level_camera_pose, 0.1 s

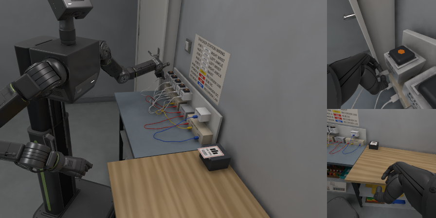R -243 662 667, 0 85 53, 100 -1 1, 11, tips 14 22 91, 15 56 91, 5 36 62, -8 34 55, -18 33 50. L 75 721 1731, 46 88 6, 26 -7 -96, 3, tips 15 -28 90, 16 -48 92, 6 -38 53, -9 -37 47, -19 -35 43. Base. Camera 843, 5 49 87, 100 -10 0
R439665417500585553600499501011t500500500i500500500m500500500r500500500l500500500 L519680683546588506526493404003t500500500i500500500m500500500r500500500l500500500 B500500500

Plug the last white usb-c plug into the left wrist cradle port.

R440666417500585553600499501011l500500499 L519680683546588508531493405000t504478485i505521483m500500499
